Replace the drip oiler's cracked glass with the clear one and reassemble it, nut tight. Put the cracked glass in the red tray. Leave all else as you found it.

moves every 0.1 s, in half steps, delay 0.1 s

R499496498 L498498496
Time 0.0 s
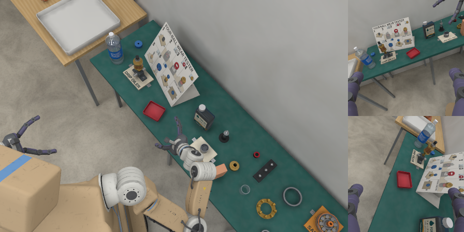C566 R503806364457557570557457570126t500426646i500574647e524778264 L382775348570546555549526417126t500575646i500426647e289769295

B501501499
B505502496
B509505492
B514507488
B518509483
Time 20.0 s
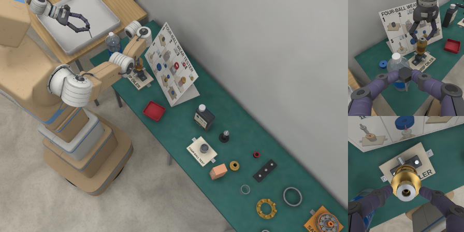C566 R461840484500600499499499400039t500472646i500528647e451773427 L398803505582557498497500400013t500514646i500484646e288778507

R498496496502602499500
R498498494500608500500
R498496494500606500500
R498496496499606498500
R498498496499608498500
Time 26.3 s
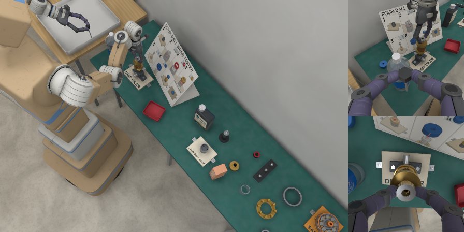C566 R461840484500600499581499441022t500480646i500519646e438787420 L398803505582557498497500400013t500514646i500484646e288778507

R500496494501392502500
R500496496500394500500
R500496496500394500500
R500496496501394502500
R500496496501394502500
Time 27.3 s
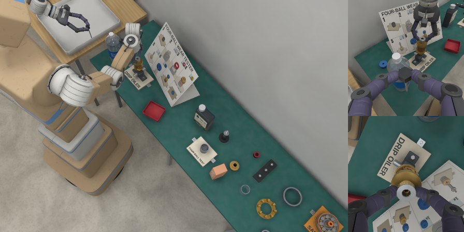C566 R461840484501600500513500599022t500481646i500520646e439787420 L398803505582557498497500400013t500514646i500484646e288778507

R500496496498392501500i500469485
R500496496501394502500
R500496496501394502500
R500496496500390500500
R500496496498392501500
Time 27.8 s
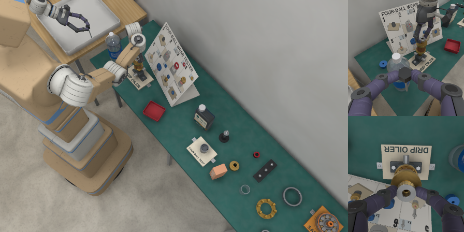C566 R461840484500600501422500562022t500481646i500520646e443781424 L398803505582557498497500400013t500514646i500484646e288778507

R501496497498394501500
R500496496500394500500
R500494496500392500500e524472512
R498496496500392500500e514482507
R498496496500394500500e506492504
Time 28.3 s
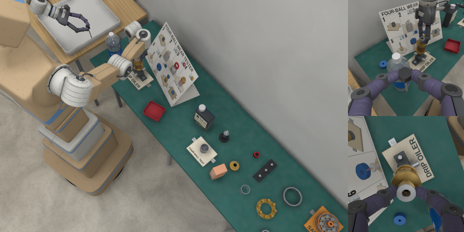C566 R461840484500600500406500465022t500481646i500520646e450774427 L398803505582558498497500400013t500514646i500484646e288778507

R500494496500392500500e501498502
R498496496500394500500e500498500
R498496496500392500500e503496501
R500496494500390500500e503496501
R500496494500400500500
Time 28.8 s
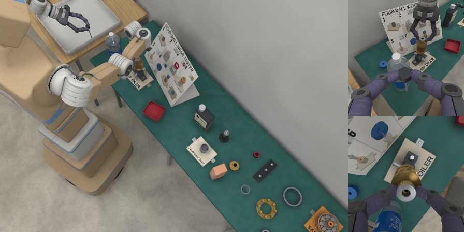C566 R461840484500600500482500402022t500480646i500519646e450774427 L398803505582558498497500400013t500514646i500484646e288778507

R498496496500418500500e510486504
R500496494500444500500
R500496494501476502500
hold
hold
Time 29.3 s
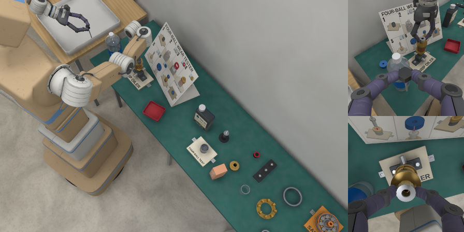C566 R461840484500600500534500406022t500480646i500519646e452772428 L398803505582557498497500400013t500514646i500484646e288778507

Rt500516494i500476490
Rt500506498i500492497
Rt500499500i500501500
Rt500497500i500503500
Rt500496500i500505500
Rt500494500i500507500
R498496496i500505500
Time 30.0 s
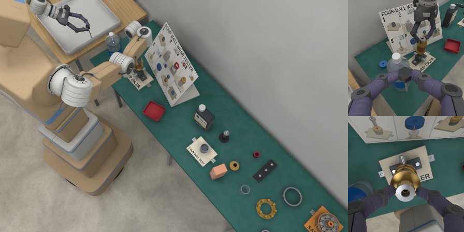C566 R461840483500600500534500406034t500475646i500525646e452772428 L398803505582557498497500400013t500514646i500484646e288778507

hold
R498496496500502500500
R498496496500510500500
R498496496500524500500
R498496496500548500500
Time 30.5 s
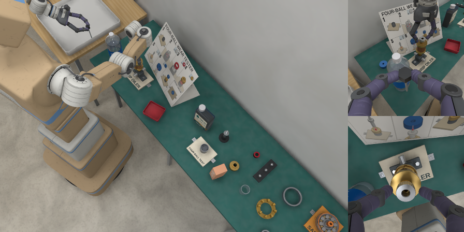C566 R461840484500600500525500403039t500472646i500527646e451772428 L398803505582557498497500400013t500514646i500484646e288778507

R500496496500570500500
R498496496502588499500
R498496494501602497500e474530489
R500496496499606498500
R498496496500608500500
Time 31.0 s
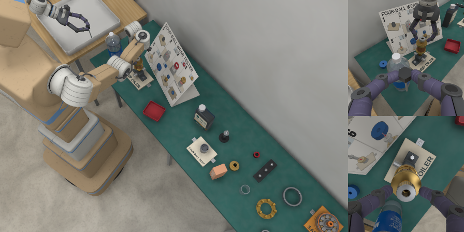C566 R461840484500600500443500418039t500472646i500527646e446778426 L398803505582557498497500400013t500514646i500484646e288778507

R498496496500606500500
R498496496500608500500
R500498496501608497500
R500498496501608497500 Lt500488495i500519492
R498496496500606500500
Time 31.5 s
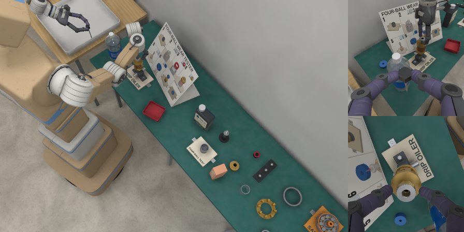C566 R461840483500600500400500506039t500472646i500527646e440785422 L398803505582557498497500400013t500514646i500484646e288778507

R499496498500606500500
R499498498500608500500
R500498496502606499500
R500496496502608499500
R500498496500606500500
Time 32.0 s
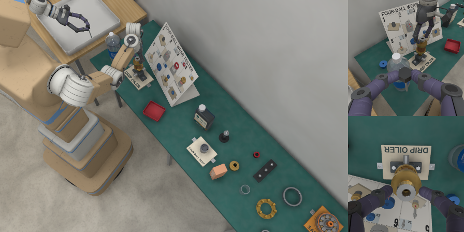C566 R461840483500600500454500589039t500472646i500527646e438787420 L398803505582557498497500400013t500514646i500484646e288778507

R501498497500606500500
R501498497500608500500
R501498497500608500500
R501496497500606500500
R498496496500606500500
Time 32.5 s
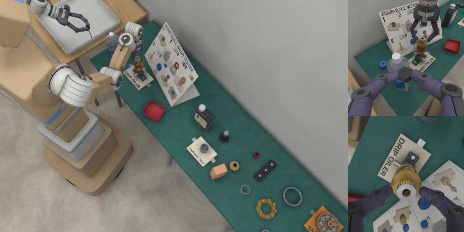C566 R461840484500600500552500585039t500472646i500527646e438788420 L398803505582557498497500400013t500514646i500484646e288778507

R498498496499606498500
R501498497499608498500
R501496497500608500500
R498496496500608500500
R498496496500608500500
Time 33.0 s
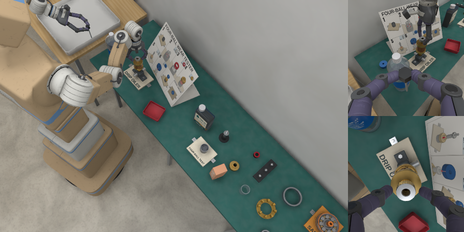C566 R461840484500600500600500500039t500472646i500527646e438785422 L398803505582557498497500400013t500514646i500484646e288778507

R500498496500608500500
R501498497500608500500
R499496498499608498500e490470532
R498496496499606498500
R500496494500606500500
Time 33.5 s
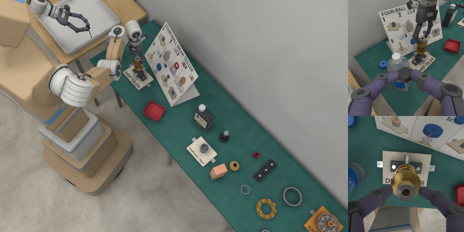C566 R461840484500600500551500414039t500472646i500527646e436780428 L398803505582557498497500400013t500514646i500484646e288778507

R500496496500606500500e495486513
R498496496499606498500e498494505
R500498496499610498500e499498503
R500496496500608500500e501498502
R500496496500604500500e501496502
